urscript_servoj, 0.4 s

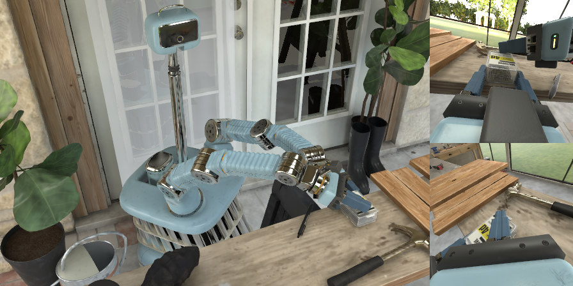R joints 11 34 13 37 -5 43 156, 773 -362 951, 92 13 -38, 14 -99 0, 0. L joints -31 71 41 26 -51 13 -2, 723 -309 910, 69 -72 0, -72 -69 0, 65. Torso joints 237. Camera 822 -1301 1766, -38 73 -57, 90 44 -4
servoj([0.1890, 0.5979, 0.2315, 0.6433, -0.0943, 0.7464, 2.7170]) # right
rq_move(255) # right
servoj([-0.5360, 1.2475, 0.7108, 0.4538, -0.8828, 0.2274, -0.0263]) # left
rq_move(78) # left
set_torso([0.237])

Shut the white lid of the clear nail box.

servoj([0.1975, 0.4733, 0.2247, 0.7333, -0.0803, 0.7911, 2.7312]) # right
rq_move(142) # right
servoj([-0.5283, 1.1944, 0.6205, 0.5446, -0.8940, 0.1754, 0.0796]) # left
rq_move(0) # left
